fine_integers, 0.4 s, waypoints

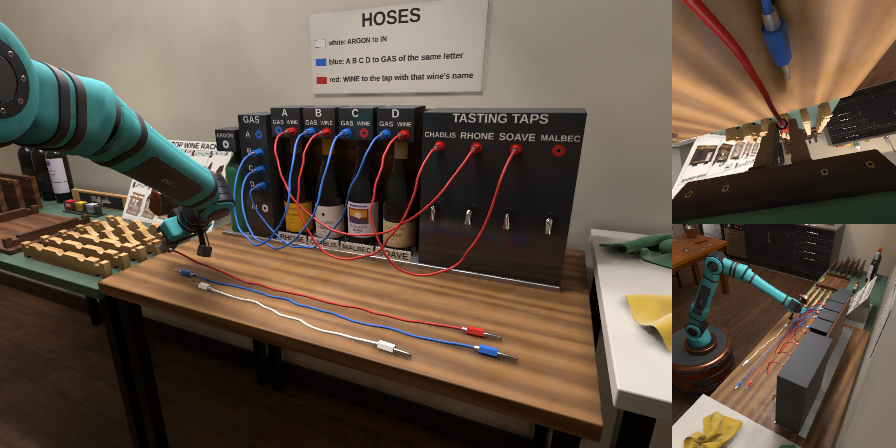R 795 382 55, 8 76 -64, -99 12 2, 15. Camera 99 -403 427, 86 41 -32, 42 -91 -3
79476,38236,5521,-15746,18042,7592,1450

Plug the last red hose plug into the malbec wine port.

79035,28993,15254,-9867,21490,7578,0
